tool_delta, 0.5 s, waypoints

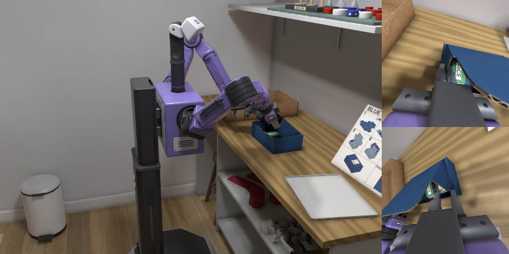R 382 614 1604, 48 74 47, 19 43 -88, 26. L 355 660 1844, 77 60 21, 28 -3 -96, 6. Base. Camera 778, 0 37 93, 100 1 0

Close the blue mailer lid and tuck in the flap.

R509512485525471528512 L500500500500500500494 B500500500
